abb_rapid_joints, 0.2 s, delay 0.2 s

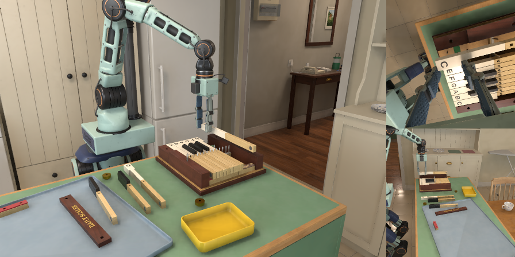R joints -4 13 36 110 -9 61 -46, 370 245 117, -1 0 -100, 100 0 -1, 49. Torso joints 302. Base. Camera 1254 -379 472, -79 52 -32, 55 84 0
MoveAbsJ [-3.6,12.9,36.5,109.6,-8.7,60.5,-46.1], vmax, fine, tool0;
g_MoveTo 48.7;
Set_torso [302.2];
Set_base [0.0,0.0,0.0];

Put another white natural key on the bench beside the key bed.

MoveAbsJ [8.4,1.3,31.1,116.3,-0.8,62.9,-66.6], vmax, fine, tool0;
g_MoveTo 39.5;
Set_base [-0.1,0.2,0.0];
